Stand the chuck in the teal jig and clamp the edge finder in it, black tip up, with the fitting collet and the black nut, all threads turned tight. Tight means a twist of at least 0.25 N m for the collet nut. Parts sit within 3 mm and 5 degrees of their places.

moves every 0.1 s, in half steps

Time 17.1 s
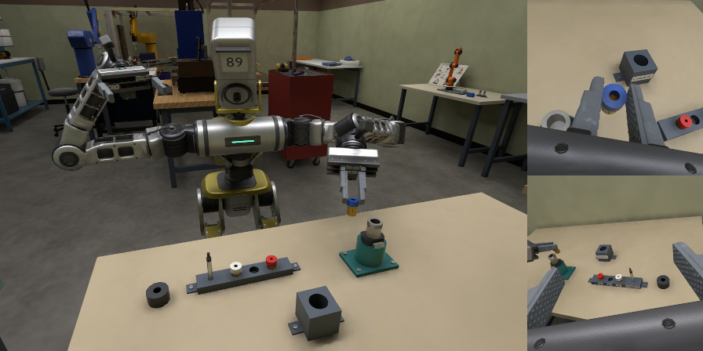C524 R429529426560522423421503439110e357577459 L551577387488546412401500514024e604570487

L580506516496490501500
L551520510498494502500
L524530503
L506522501
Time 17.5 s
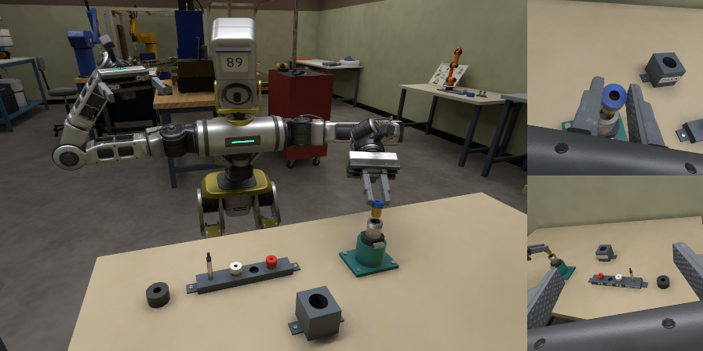C524 R429529426560522423421503439110e357577459 L563580389492544411400500509024e607573496

L502508500500498500500
L500500500
hold
L500500500
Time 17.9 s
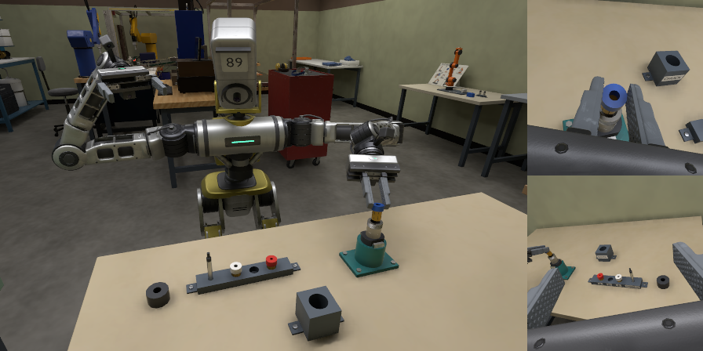C524 R429529426560522423421503439110e357577459 L563581389492544411400500508024e607573497

L498508500
L498518500500500498500
L498516500
L500508502
